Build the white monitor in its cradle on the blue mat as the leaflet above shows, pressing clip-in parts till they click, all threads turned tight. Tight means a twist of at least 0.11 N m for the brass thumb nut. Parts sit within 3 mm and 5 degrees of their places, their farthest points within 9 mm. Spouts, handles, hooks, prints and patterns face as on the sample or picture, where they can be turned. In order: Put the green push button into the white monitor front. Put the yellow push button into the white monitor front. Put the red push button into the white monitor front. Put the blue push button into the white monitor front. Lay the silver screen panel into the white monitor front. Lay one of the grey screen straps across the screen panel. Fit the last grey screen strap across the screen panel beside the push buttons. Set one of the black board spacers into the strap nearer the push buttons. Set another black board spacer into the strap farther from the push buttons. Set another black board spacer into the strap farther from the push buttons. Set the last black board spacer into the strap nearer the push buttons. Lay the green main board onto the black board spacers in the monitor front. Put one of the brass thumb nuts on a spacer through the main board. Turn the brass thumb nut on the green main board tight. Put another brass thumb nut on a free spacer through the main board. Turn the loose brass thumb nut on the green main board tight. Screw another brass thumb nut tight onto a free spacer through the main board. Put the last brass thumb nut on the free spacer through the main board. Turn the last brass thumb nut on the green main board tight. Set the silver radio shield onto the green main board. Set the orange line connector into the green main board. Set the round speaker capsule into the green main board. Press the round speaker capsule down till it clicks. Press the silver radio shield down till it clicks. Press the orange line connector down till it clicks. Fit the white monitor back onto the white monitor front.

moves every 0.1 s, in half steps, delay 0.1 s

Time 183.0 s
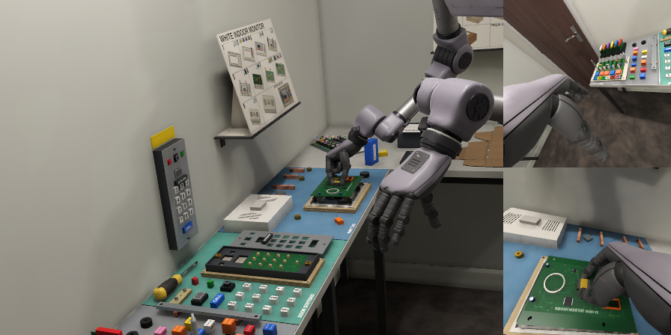C518 R550666703484592465422510562006t514529624i521556626m505545563r488543556l472540550e647580716 L551610478500600500593500536096t515512623i526395624m505394625r484394622l460398603e639578530

R500500498500498504500
R502504498
R502506500
R500506500
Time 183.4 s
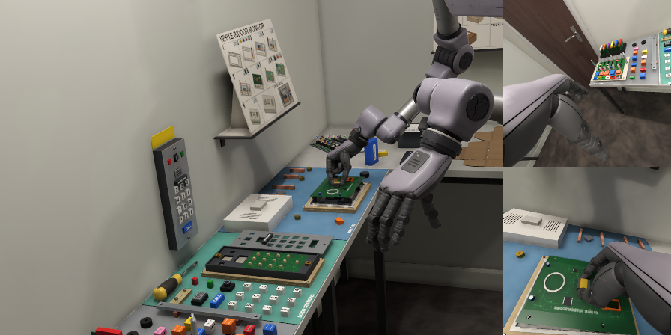C518 R550667703483592465421509561006t514529624i521556626m505545563r488543556l472540550e647580716 L551610478500600500593500536096t515512623i526395624m505394625r484394622l460398603e639578530

R498506500
hold
R500502500
hold
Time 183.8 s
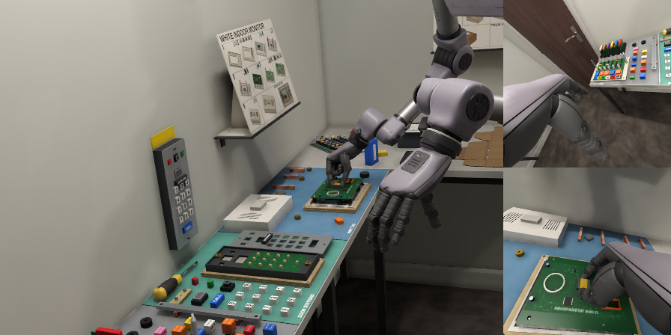C518 R550668703483592465421509561006t514529624i521556626m505545563r488543556l472540550e647581715 L551610478500600500593500536096t515512623i526395624m505394625r484394622l460398603e639578530

hold
R500502500
R500504500
R500504500
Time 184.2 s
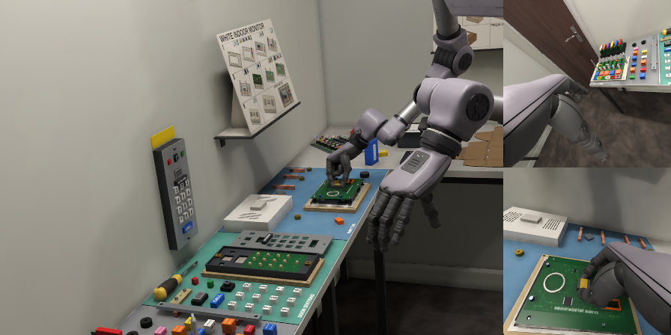C518 R550669703483592465421509561006t514529624i521556626m505545563r488543556l472540550e647581715 L551610478500600500593500536096t515512623i526395624m505394625r484394622l460398603e639578530

hold
hold
hold
R500502500t503511498i499489496
R500502500500502500500t499500500i500499500
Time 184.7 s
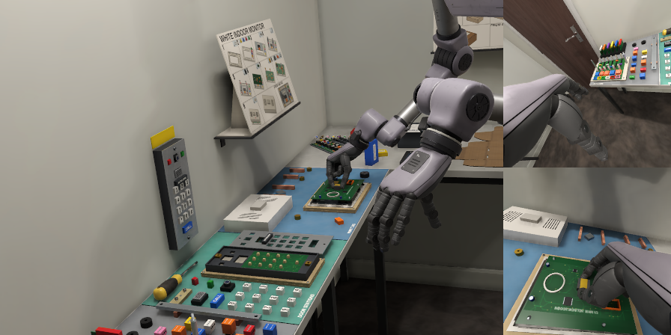C518 R550669703483592465421509561006t514529624i521556626m505545563r488543556l472540550e646581715 L551610478500600500593500536096t515512623i526395624m505394625r484394622l460398603e639578530

R500500500t500499500i500501500
R500500500i500501500
Rt501500500i500501500
R500496500t501499500i500501500
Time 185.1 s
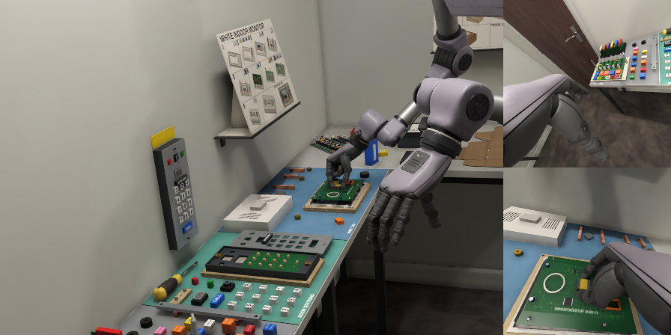C518 R550669703483592465422509562010t514527624i521558626m505545563r488543556l472540550e647581715 L551610478500600500593500536096t515512623i526395624m505394625r484394622l460398603e639578530

R500488500500498500500t501496500i501506500m500500501r500500501
R500476500t501494499i501510499m500499505r500498505l500499504
R500464500t501497500i501508500m500500506r500497506l501498506
R500456500t501500500i500504500m500500506r500498507l501498506
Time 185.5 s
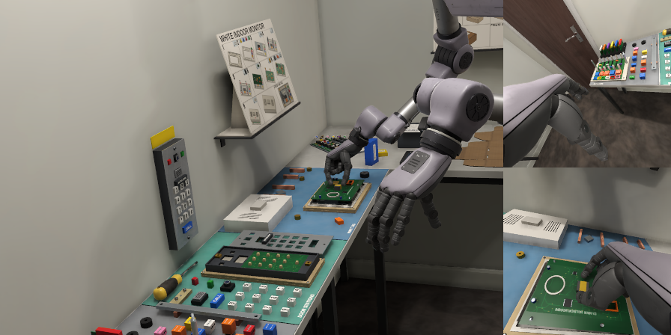C518 R550664703483592465421508561018t515522624i522567625m505544567r489541560l473539554e648579717 L551610478500600500593500536096t515512623i526395624m505394625r484394622l460398603e639578530

R500460500t500503500m500500506r500500505l500499504
R500472500t500503500m500499505r500500504l500500503
R500486500t500503500l500500502
hold
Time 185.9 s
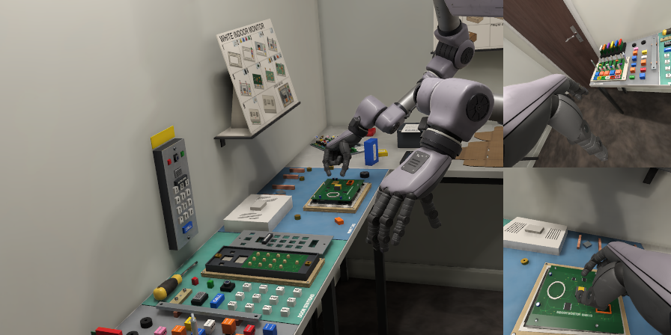C518 R550658703483592465421509561015t515525624i522567626m505543574r489540565l473538559e650577721 L551610478500600500593500536096t515512623i526395624m505394625r484394622l460398603e639578530

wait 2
Rt500499501i500501501
Rt499491502i501511502
Rt499478502i502524502
Rt500468499i503531498
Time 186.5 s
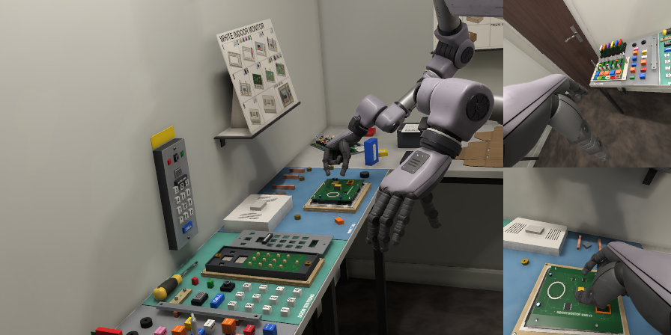C518 R550658703483592465421509561030t514517626i523580628m505543574r489540566l473538559e650577721 L551610478500600500593500536096t515512623i526395624m505394625r484394622l460398603e639578530

Rt501471497i503525497
hold
hold
hold
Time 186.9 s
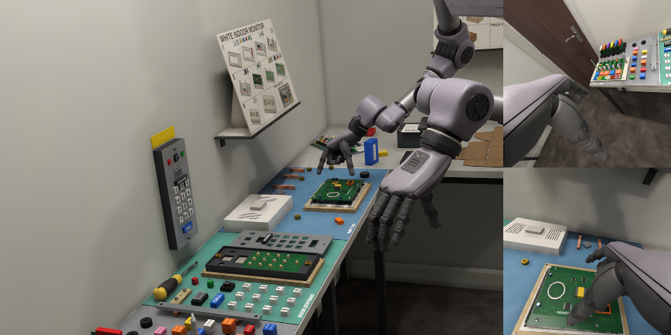C518 R550658703483592465421509561070t515489623i526604625m505543574r489540566l473538559e650577721 L551610478500600500593500536096t515512623i526395624m505394625r484394622l460398603e639578530

Ri500501500
R498502504502498500500t500503501i500494501
R495502509504496500500t500506501i499490501
R492504517504494500500t500509501i499489500
R489506524504492500500t499510500i499493499
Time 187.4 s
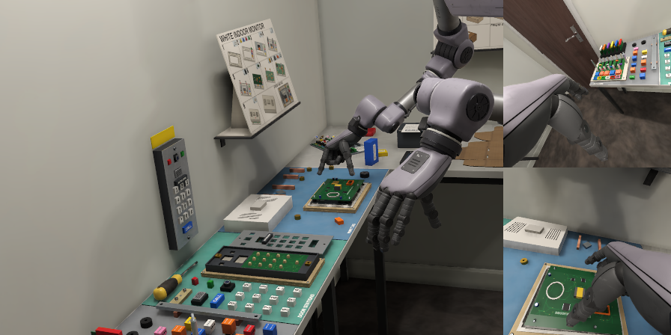C518 R549658704484593466420508559062t516493624i525595627m505543574r489540566l473538559e648577722 L551610478500600500593500536096t515512623i526395624m505394625r484394622l460398603e639578530

R486508532506490499500t500510499i500494497
R480508539508488499500t500511493i500492493
R477510545510488499500t500511489i499490489
R476512551512486499500t500510486i499491487
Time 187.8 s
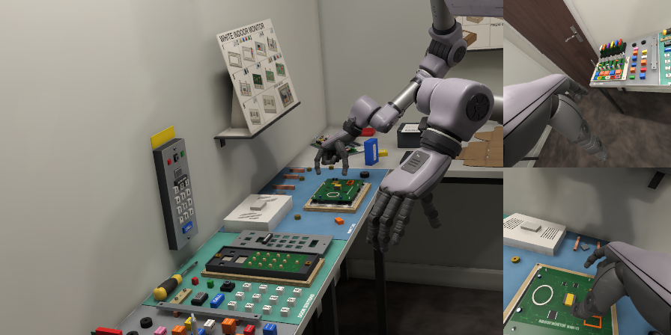C518 R546660711487594470415505553042t515507621i524585621m505543574r489540566l473538559e643575727 L551610478500600500593500536096t515512623i526395624m505394625r484394622l460398603e639578530

R476512551512484499500t500510490i499491491
R474514553512482499500t500510495i499491496
R474514553512484497500t500511498i499490499
R474512553512484497500t500504499i500496499
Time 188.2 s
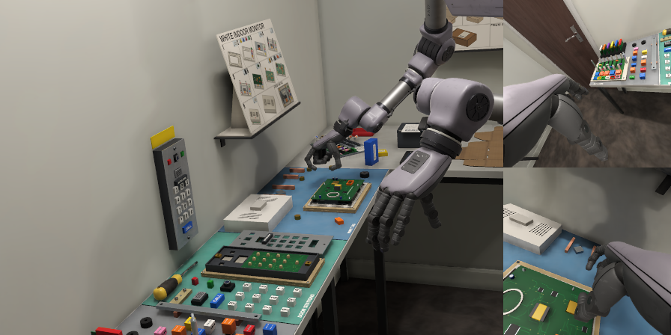C518 R540663723491597476410502543023t515520609i523572610m505543574r489540566l473538559e635574732 L551610478500600500593500536096t515512623i526395624m505394625r484394622l460398603e639578530

R474512553512484499500t500499500
R474514553512482499500t500501500i500498500
R476514551512482499500
R474512551514484498500t500500499i500499500
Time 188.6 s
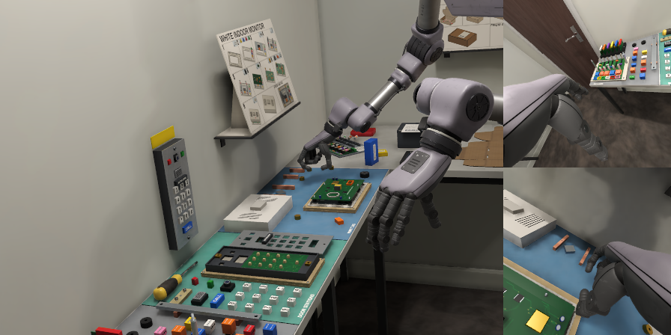C518 R535666734495599484405501531018t515523609i523568610m505543574r489540566l473538559e627573733 L551610478500600500593500536096t515512623i526395624m505394625r484394622l460398603e639578530

R474514551514484498500t500505499i499495498m500500499r500500499l500500499
R474514551512484499500t500501500i500499500m500500501r500500501l500500501
R474514553512484497500t500501500i500498500m500500501r500500501
R476512551512484497500t500499501i500502501l500500501
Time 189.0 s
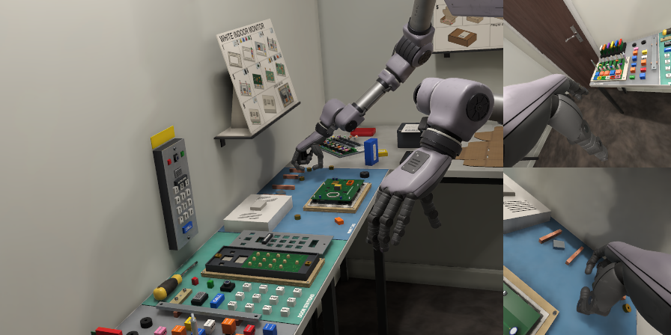C518 R529669746498600492402499520013t516526608i523565609m505543574r489540566l473538559e618574733 L551610478500600500593500536096t515512623i526395624m505394625r484394622l460398603e639578530

R481512543510486499500
R486516532508488499500
R490520521506492499500i500501500
R493522513504496500500
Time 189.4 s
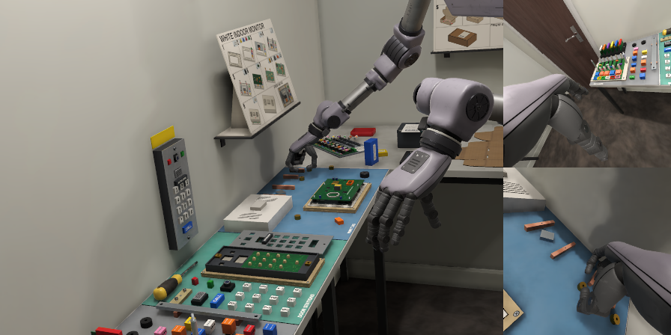C518 R525672755499600498401500510014t515525609i523566610m505543575r489540566l473538560e609574731 L551610478500600500593500536096t515512623i526395624m505394625r484394622l460398603e639578531

R499522506
R500518500502498498500
R500512498
R498508500
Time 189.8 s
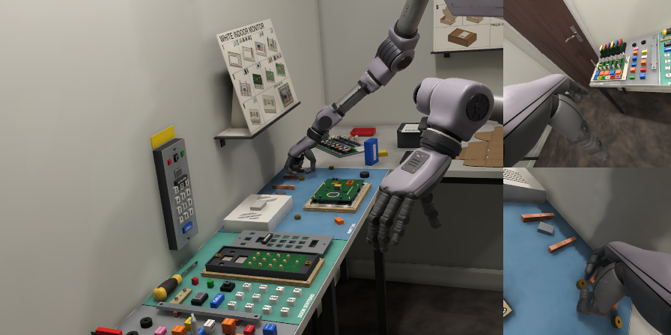C518 R525676756500600500400500508015t515525609i523567609m505543575r489540566l473538560e605576729 L551610478500600500593500536096t515512623i526395624m505394625r484394622l460398603e639578531

hold
hold
hold
R500510500
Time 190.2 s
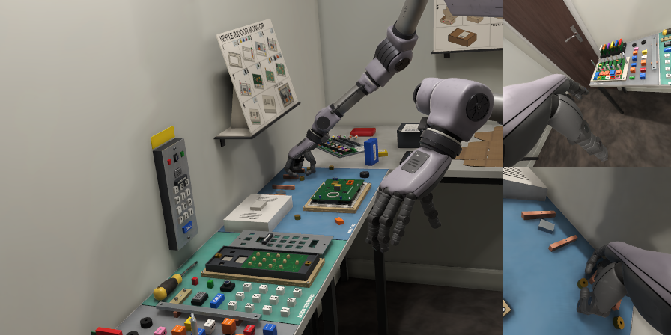C518 R525677756500600500400500508015t515525609i523567609m505543575r489540566l473538560e604576728 L551610478500600500593500536096t515512623i526395624m505394625r484394622l460398603e639578530

R500520500
R500520500
R500516500
R500510502
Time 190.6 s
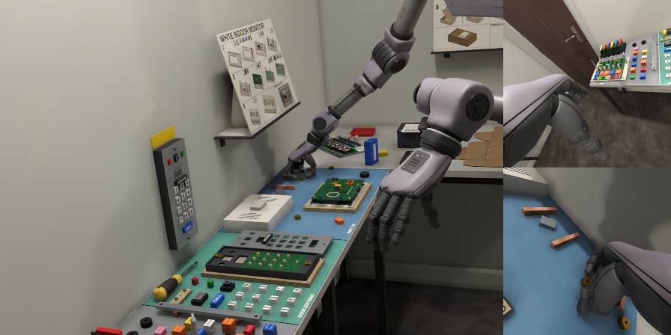C518 R525680756500600500400500508015t515525609i523567609m505543575r489540566l473538560e600576725 L551610478500600500593500536096t515512623i526395624m505394625r484394622l460398603e639578530

hold
Rt500501500
hold
Rt499502501i500499501
R500500498t500505501i500496501
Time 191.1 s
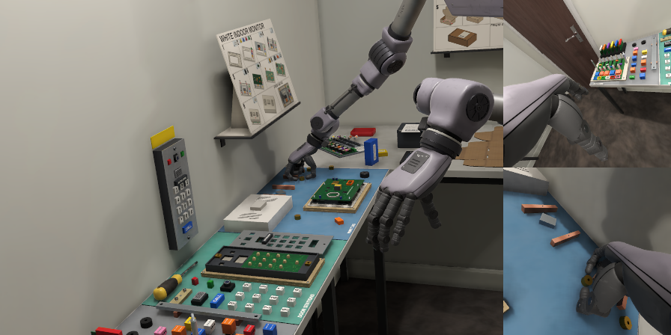C518 R525681756500600500400500508015t516525608i523566609m505543575r489540566l473538560e599576725 L551610478500600500593500536096t515512623i526395624m505394625r484394622l460398603e639578530

R502498498
Rt500504500i500495500
Ri500495500
Rt500502500i500495500
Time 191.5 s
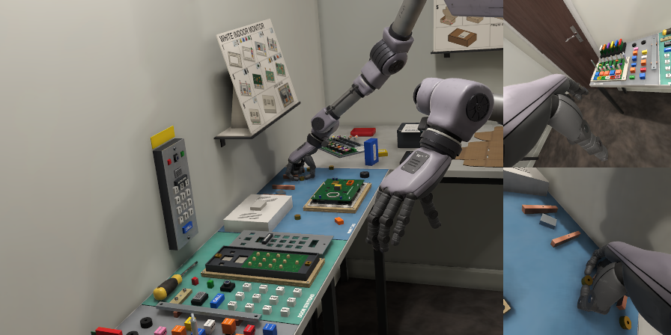C518 R525681756500600500400500508007t516530609i522562610m505543575r489540566l473538560e600576725 L551610478500600500593500536096t515512623i526395624m505394625r484394622l460398603e639578530

Rt500502500i500495500
Rt500499499i500499499
R500498502t500502498i500497498m500500498r500500499l500500499
R500486500500498500500t501506497i500494496m500500497r500500497l500500497
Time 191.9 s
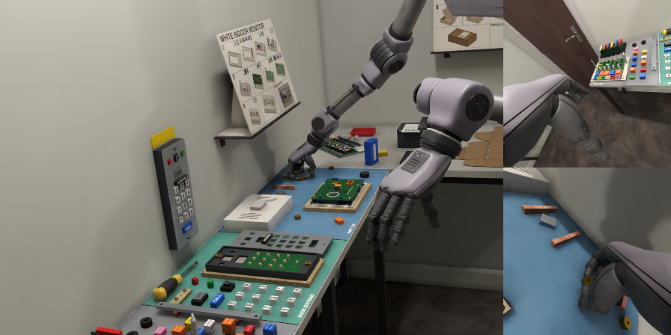C518 R525681756500600500400500508006t516530609i522558610m505543575r489540566l473538560e600576725 L551610478500600500593500536096t515512623i526395624m505394625r484394622l460398603e639578530

R502472496500494500500t501508497i500493496m500500497
R510470479500486500500m500500497r500500497l500500497
R517472456500480502500t501508497i500492496m500500497r500500497l500500498
R525478437500474502500m500500497r500500497l500500498
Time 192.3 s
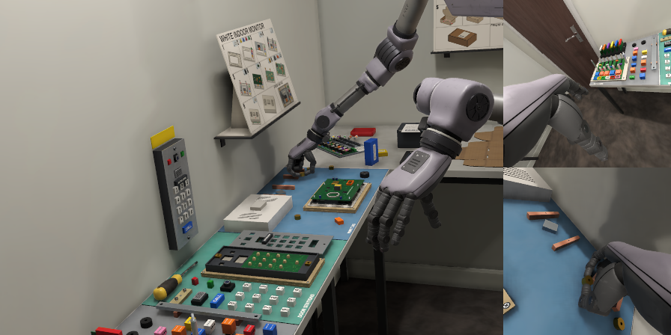C518 R526675753500600500400500501004t516531608i522558609m505543571r489540563l473538556e610575731 L551610478500600500593500536096t515512623i526395624m505394625r484394622l460398603e639578530

R530484428498468500500m500500497r500500497l500500498
R529486424498464500500m500500497r500500497l500500498
R529486422498462500500
R529486422498462500500m500500497r500501498l500501498
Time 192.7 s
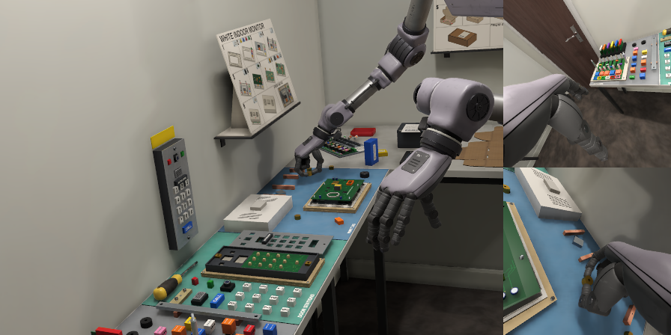C518 R532672738500600500403500477004t515532608i522558609m505543567r489540559l473538554e619573735 L551610478500600500593500536096t515512623i526395624m505394625r484394622l460398603e639578530

R529486424500462500500
R529484422500462500500
R529486422498462498500m500501498r500501499l500501499
R527486424498462498500
